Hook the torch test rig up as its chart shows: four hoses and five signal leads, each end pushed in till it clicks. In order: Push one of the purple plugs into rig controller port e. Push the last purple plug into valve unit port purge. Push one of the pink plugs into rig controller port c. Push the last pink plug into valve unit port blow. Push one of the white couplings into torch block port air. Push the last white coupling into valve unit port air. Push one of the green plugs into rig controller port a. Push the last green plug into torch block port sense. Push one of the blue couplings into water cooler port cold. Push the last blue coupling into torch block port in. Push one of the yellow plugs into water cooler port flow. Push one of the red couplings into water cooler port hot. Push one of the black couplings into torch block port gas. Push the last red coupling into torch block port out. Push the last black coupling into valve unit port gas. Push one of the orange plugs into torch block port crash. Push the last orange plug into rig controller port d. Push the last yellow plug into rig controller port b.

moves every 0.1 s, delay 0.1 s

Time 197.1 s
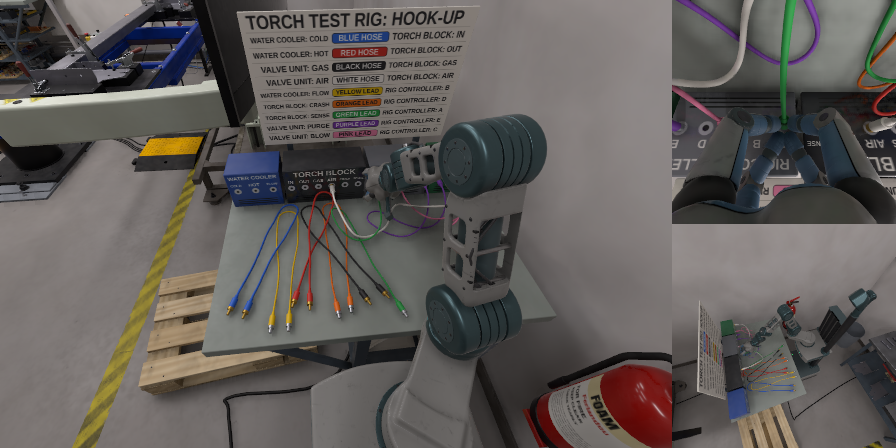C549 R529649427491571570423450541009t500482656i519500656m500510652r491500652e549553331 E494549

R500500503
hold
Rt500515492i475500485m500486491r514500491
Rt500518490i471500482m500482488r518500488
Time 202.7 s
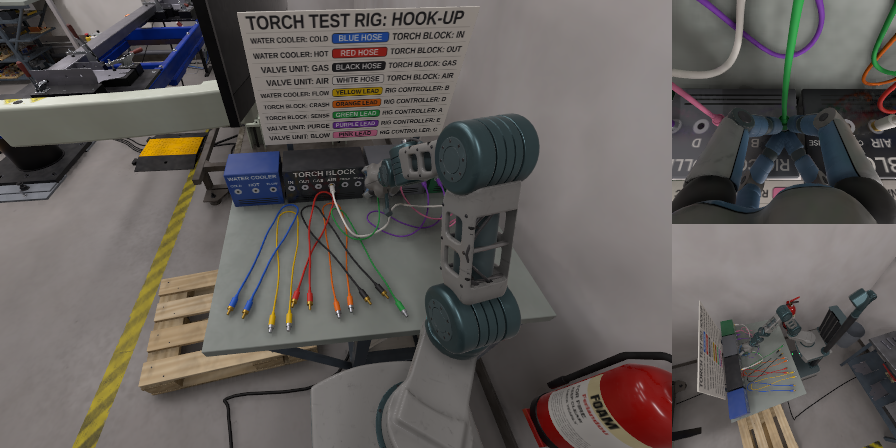C549 R529649430491572569423451541006t500484654i518500656m500509652r492500651e548554334 E494549

hold
hold
Re491498503
Re487496504
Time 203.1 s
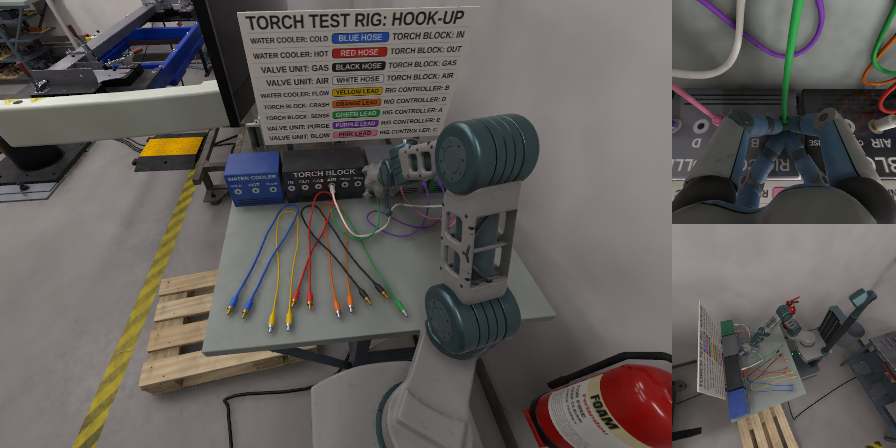C549 R529649430491572569423451541006t500485654i518500656m500509652r492500651e548554334 E494549

Re487497503
Re488498503
Re488499503
Re488499503
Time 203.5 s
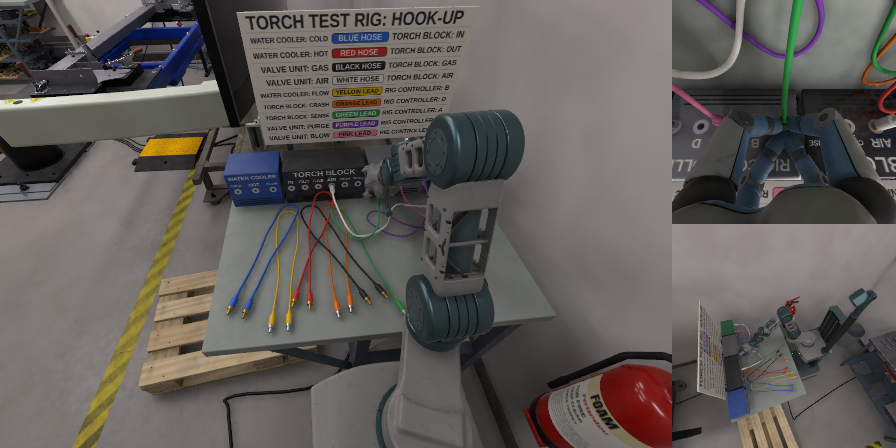C549 R529649430491572569423451541006t500485654i518500656m500509652r492500651e543552334 E494549

Re488500502
Re488500502
Re487501502
Re487501502
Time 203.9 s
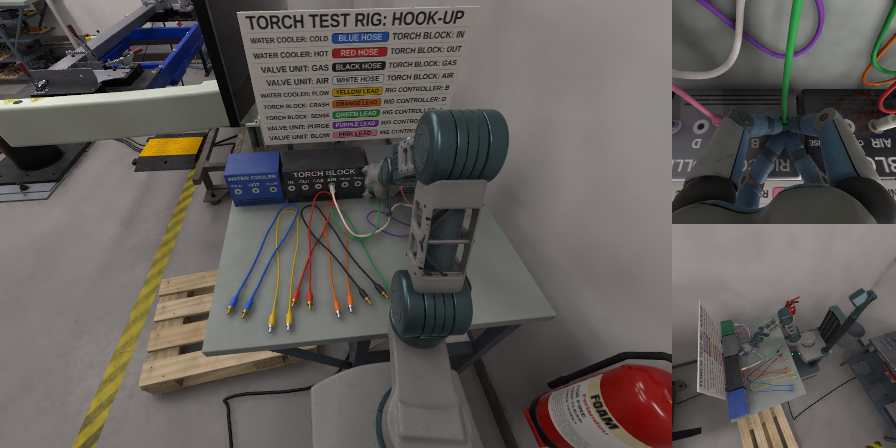C549 R529649430491572569423451541006t500485654i518500656m500509652r492500651e538552334 E494549

Rt500523486i462500472m500473479r526500479e488501502
R500499503t500511495i481500490m500487492r513500492
R500499500t500499500i501500500m500501500r499500500
R500499498t500498500i502500500m500502500r498500500
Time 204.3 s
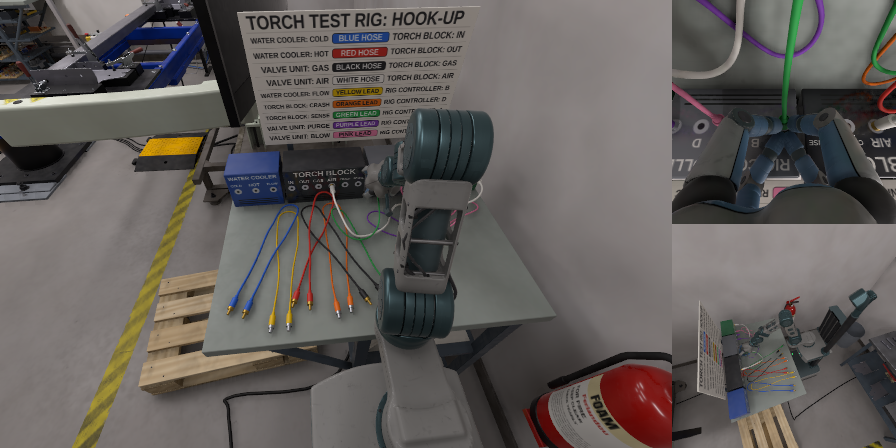C549 R529649430491572569423451541007t500484655i519500657m500510652r492500652e535552334 E494549

R500499496t500496500i503500500m500504500r496500500
R500494492t500498499i502500499
R501485488
R502475479497504502500t500499500m500503500r497500500
